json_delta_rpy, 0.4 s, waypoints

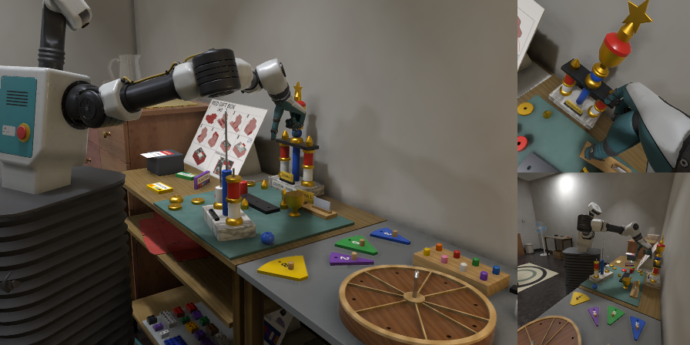R 528 -476 941, 4 13 -99, 95 -31 -1, 58, tips 15 -3 125, 15 96 126, 6 44 74, -10 40 66, -21 39 60. Base. Camera -781 -1080 1210, 85 45 -27, 47 -88 0

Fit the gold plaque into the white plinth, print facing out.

{"arm": {"position": {"x": -4.6, "y": -21.6, "z": -29.8}, "rotation": {"roll": -0.9, "pitch": 0.2, "yaw": -26.8}, "thumb": {"thumb_x": 0.2, "thumb_y": -0.7, "thumb_z": -0.3}, "index": {"index_x": 0.2, "index_y": 0.2, "index_z": 0.0}, "middle": {"middle_x": 0.0, "middle_y": -0.2, "middle_z": -0.1}, "little": {"little_x": 0.3, "little_y": 0.0, "little_z": 0.1}}, "base": {"forward": -0.1, "left": -0.1, "turn_left": 0.0}}
